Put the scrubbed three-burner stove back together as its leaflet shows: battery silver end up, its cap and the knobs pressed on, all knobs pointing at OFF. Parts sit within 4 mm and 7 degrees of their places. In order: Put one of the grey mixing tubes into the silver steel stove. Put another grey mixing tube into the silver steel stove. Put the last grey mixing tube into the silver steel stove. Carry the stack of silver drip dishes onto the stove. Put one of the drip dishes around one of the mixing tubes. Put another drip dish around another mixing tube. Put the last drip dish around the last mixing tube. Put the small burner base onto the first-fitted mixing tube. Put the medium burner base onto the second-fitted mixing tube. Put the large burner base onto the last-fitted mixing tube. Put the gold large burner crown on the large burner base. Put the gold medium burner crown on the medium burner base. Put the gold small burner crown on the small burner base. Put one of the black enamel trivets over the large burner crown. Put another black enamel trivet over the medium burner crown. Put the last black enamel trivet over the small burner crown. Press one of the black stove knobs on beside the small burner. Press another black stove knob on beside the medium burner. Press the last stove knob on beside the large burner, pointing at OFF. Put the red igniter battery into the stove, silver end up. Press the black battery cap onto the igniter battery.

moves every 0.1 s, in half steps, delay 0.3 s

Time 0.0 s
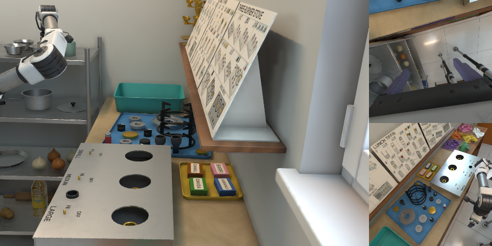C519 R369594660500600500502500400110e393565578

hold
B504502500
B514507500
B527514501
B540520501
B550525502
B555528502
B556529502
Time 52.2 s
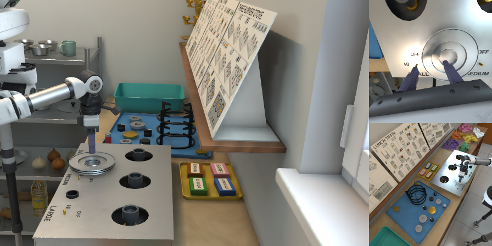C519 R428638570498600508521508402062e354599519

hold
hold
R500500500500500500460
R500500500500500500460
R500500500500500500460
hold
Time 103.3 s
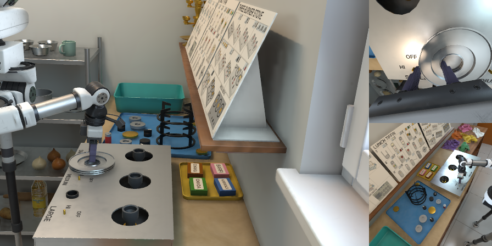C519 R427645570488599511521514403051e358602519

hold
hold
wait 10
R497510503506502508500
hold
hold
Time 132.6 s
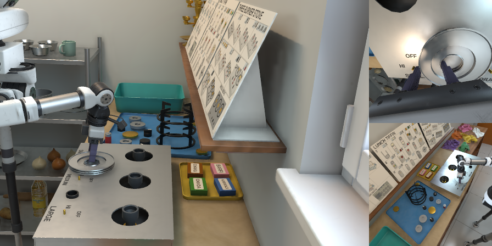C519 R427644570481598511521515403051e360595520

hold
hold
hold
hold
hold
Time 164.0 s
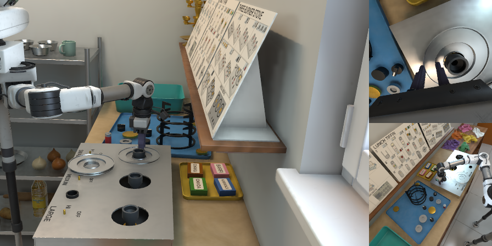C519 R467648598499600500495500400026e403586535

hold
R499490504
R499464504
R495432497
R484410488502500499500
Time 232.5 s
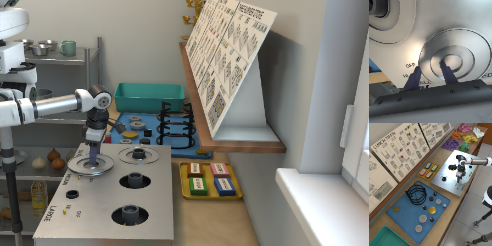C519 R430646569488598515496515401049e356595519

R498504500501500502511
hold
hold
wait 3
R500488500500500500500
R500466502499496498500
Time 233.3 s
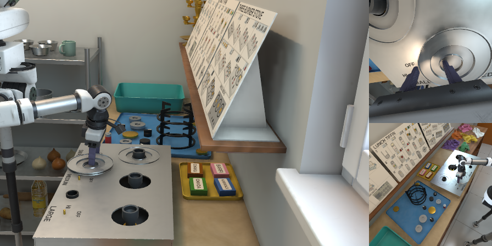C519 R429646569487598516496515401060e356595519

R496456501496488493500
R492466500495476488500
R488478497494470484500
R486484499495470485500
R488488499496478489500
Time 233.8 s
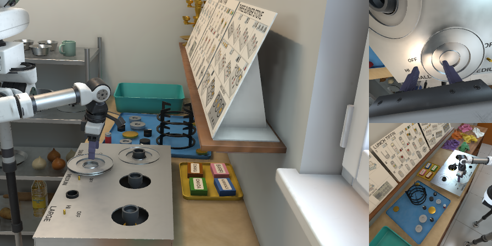C519 R429640569489599513502513401060e356593520

hold
R500500500499496498500
hold
R500500500500500500500
R500512500500502500503
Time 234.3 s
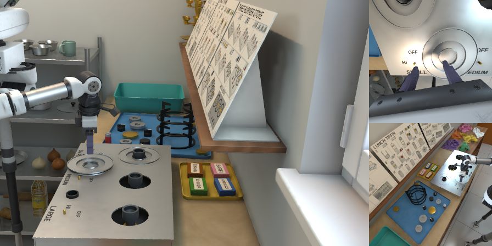C519 R426637569497600509521509403060e351593520

R501534502
R503548503500502498500
R501544502
R500530500
hold
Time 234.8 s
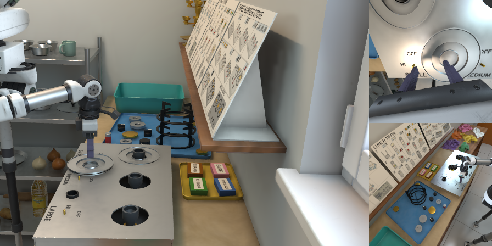C519 R427641569497600508521509403063e351595519

hold
R500500500
hold
R500500500500500500460
R500500500500500500460
R500500500500500500460
R500500500500500500460
R500500500500500500490
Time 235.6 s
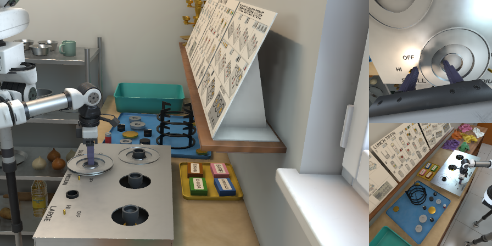C519 R427646569498600509520509403063e350599519

R500500500500500500490
R500504500502500500490
R500510500504500501500
R500516502506500501500
R500520502510500502500
R500526502512498503500
R499530504512498503500
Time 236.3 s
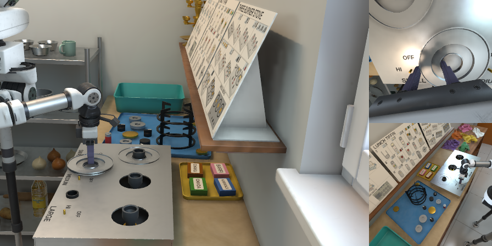C519 R427646569498600508520509402051e350599519

R499534504512498503500
R499536504513498505500
R499538504
hold
R499534504
R499528504
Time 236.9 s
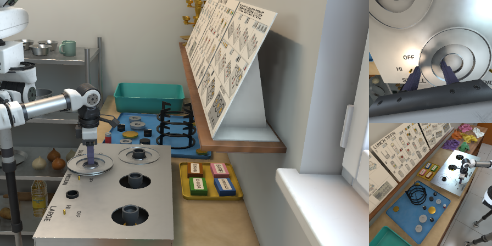C519 R427646569498599511520511403051e350600519

R500520502511498505500
R500512502509500504500
R500508502
R500508502508500502500
hold
hold
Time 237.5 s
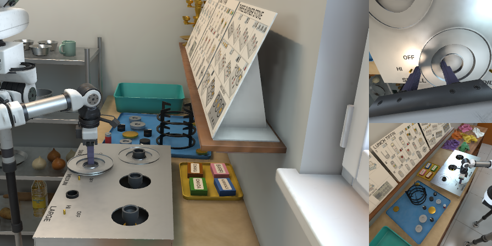C519 R427646569498599511520512403051e350600519

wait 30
R499516504508500502500
R499522504510500502500
R499528506
R499534506512498503500
R499538506
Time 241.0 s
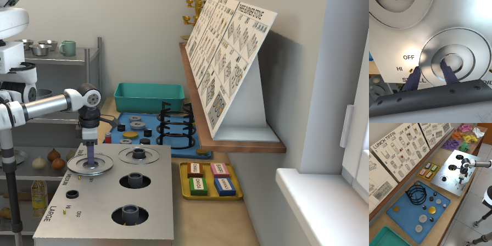C519 R427646569498599512520512403051e350600519

R499540506513498505500
hold
hold
R499534506511498505500
R499526506509498504500
R499518504
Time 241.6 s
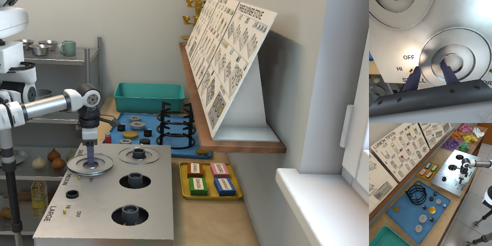C519 R427646569498599512520512403051e350600519

R499512504507498504500
R499510504
hold
hold
hold
hold
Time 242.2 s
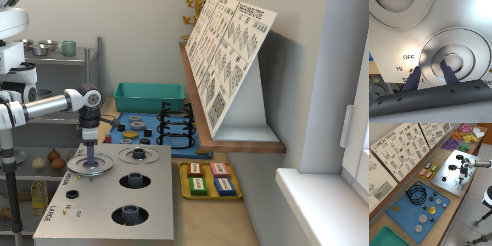C519 R427646569497599512520512403051e350600519

hold
hold
hold
hold
hold
R499510504507500504500
hold
hold
hold
hold
hold
hold
hold
hold
hold
hold
R497510503507498506500
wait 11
R499510504507500506500
hold
hold
hold
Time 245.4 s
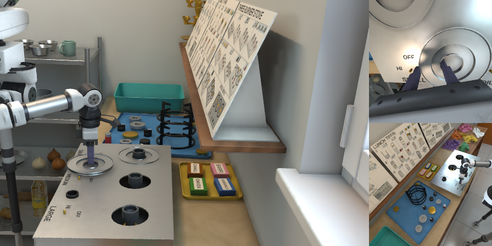C519 R427646569496599512521512403051e350600519

R497516503
R497522503509500506500
R497528505510500509500
R497534505
R497538505
R497540505513500507500
hold
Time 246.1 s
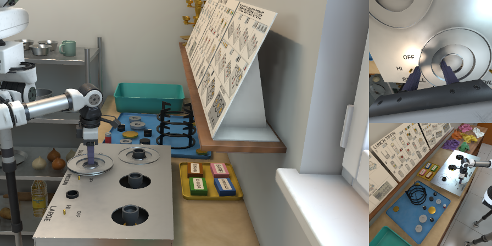C519 R427646569496599511521512403051e351599519

hold
R497534505510500509500
R497526505509500506500
R497518503
R497512503507500506500
R497510503
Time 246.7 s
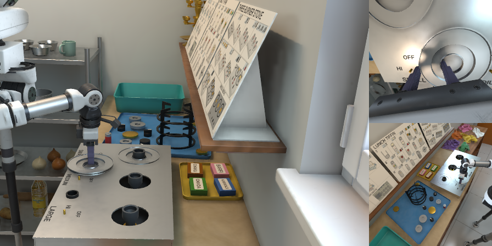C519 R427646569496599512521512403051e351600519

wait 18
R497510503507500506500
hold
hold
hold
hold
hold
hold
hold
hold
hold
hold
hold
hold
hold
hold
hold
hold
R497510503507500506500
hold
hold
R497516503
R497522503509500506500
R497528505510500509500
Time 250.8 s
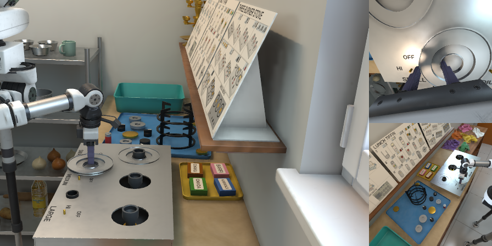C519 R427646569495599512521512403051e351599519

R497534505
R497538505
R497540505512500509500
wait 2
R497534505511500507500
R497526505
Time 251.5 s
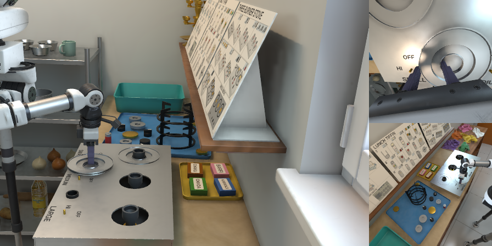C519 R427646569495599511521512403051e352599519

R497518503509500506500
R497512503507500506500
hold
R497510503
hold
hold
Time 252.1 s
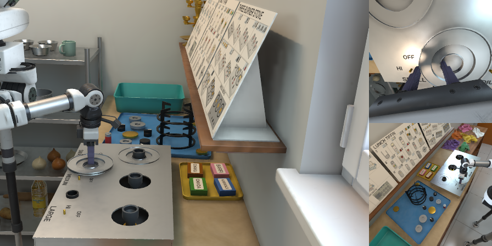C519 R427646569495599511521512403051e351599519

hold
hold
hold
hold
hold
hold
hold
hold
hold
hold
hold
R497510503507500506500
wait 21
R497516503508500508500
R497522503
R497528505510500509500
R497534505
R497538505
R497540505512500509500
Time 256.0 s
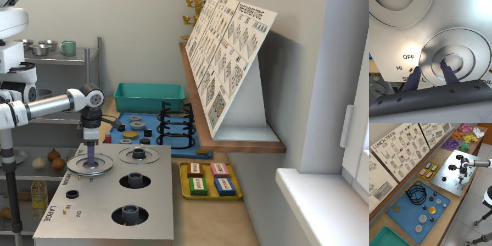C519 R427646569494599511521513403051e352599519

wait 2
R497534505510500509500
R497526505509500506500
R497518503
R497512503507500506500
hold
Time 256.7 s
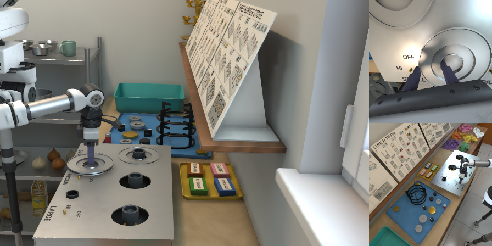C519 R427646569494599512521513403051e352599519

hold
hold
hold
hold
R497510503
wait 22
R497512503506500508500
hold
hold
hold
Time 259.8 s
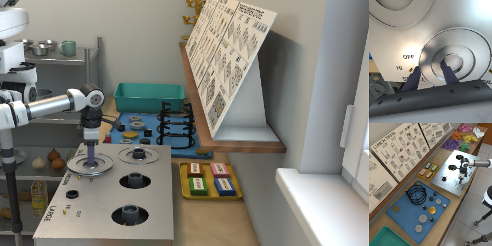C519 R427646569493599512521513403051e352599519

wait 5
R497516503509500506500
R497522503e502512500
R497528505511500507500e500518500
R497534505e496518499
R497538505512500509500e499528498
R497540505
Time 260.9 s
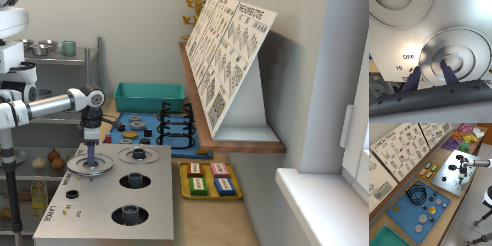C519 R427646569493599511521513403051e352599519

hold
hold
R497534505510500509500
R497526503
R497518503509500506500
R497512503507500506500
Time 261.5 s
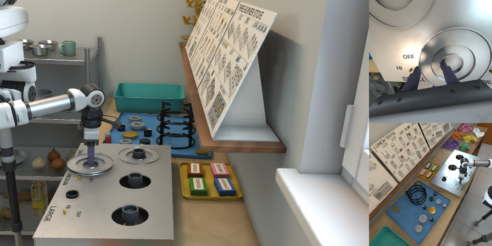C519 R427646569493599511521513403051e352598519

hold
hold
hold
hold
hold
hold
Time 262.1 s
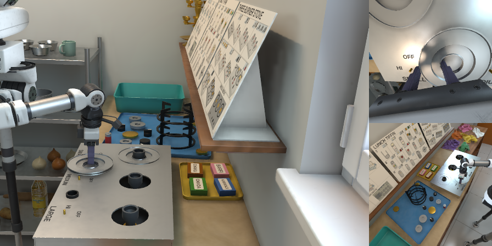C519 R427646569493599511521513403051e352598519

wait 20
R497512503506500508500
hold
hold
hold
hold
hold
hold
hold
hold
hold
hold
R497516503509500506500
R497522503
R497528503510500509500
R495534505
R495538505512500509500
R495540505
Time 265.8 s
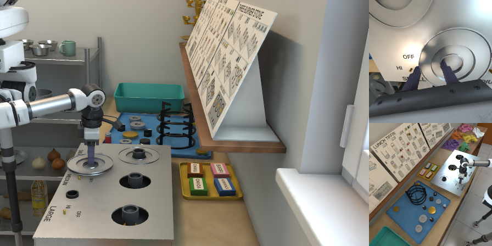C519 R426646569492599511521513403051e353598519

hold
hold
R495534505510500509500
R497526503511500507500
R497518503509500506500
R497512503507500506500
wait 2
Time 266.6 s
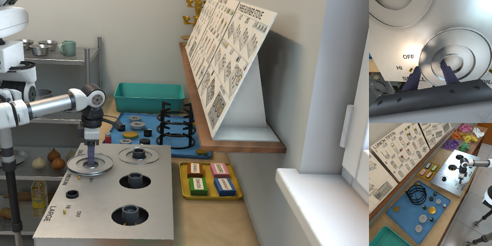C519 R426646569492599511521513403051e353598519

hold
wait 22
R497510503506500508500
hold
hold
hold
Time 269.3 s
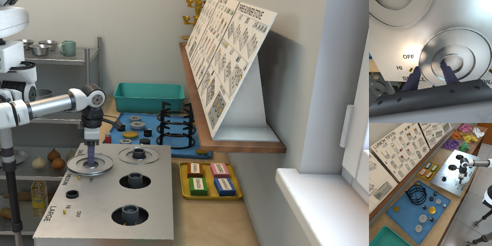C519 R426646569492599511521513403051e353598519

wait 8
R497518503509500506500
R495524503
R495528503510500509500
R495534505
R495538505
R495540505512500509500
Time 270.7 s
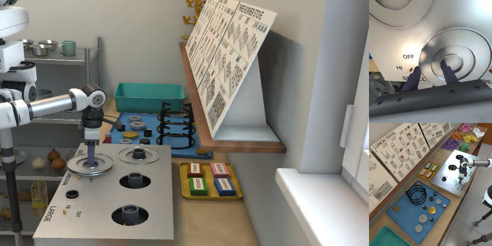C519 R426646569491599511521513403051e353598519

hold
hold
R495534505510500509500
R495526503
R497518503509500506500
R497512503507500506500
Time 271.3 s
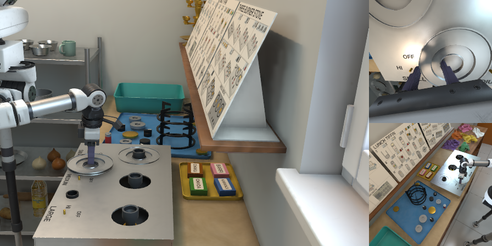C519 R426646569491599512521513403051e353598519

hold
hold
hold
hold
hold
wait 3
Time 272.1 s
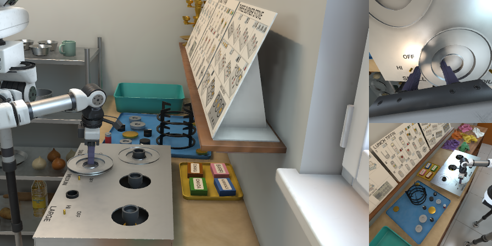C519 R426646569491599512521513403051e353598519

hold
hold
hold
hold
hold
hold
hold
hold
hold
R497512503506500508500
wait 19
R495516503
R495522503508500508500
R495528503510500509500
R495534505
R495538505512500509500
R495540505
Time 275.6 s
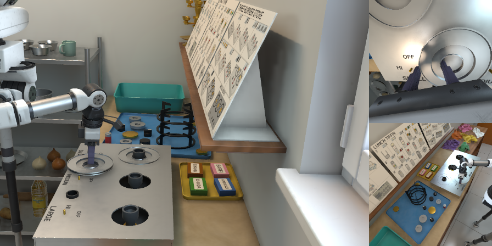C519 R426646569490599511521513403051e354598519

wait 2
R495534505510500509500
R495526503
R495518503508500508500
R495512503507500506500
hold
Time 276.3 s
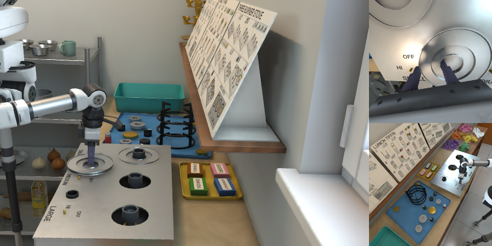C519 R426646569490599511521513403051e354598519

hold
hold
R497510503
R497510503506500508500
hold
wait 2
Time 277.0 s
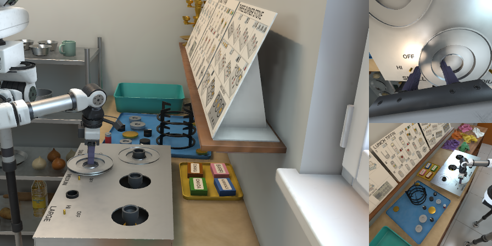C519 R426646569490599511521513403051e353598519

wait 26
R495512503506500508500
hold
hold
R495516503
R495522503510500509500
R495528503
R495534505
R495538505512500509500
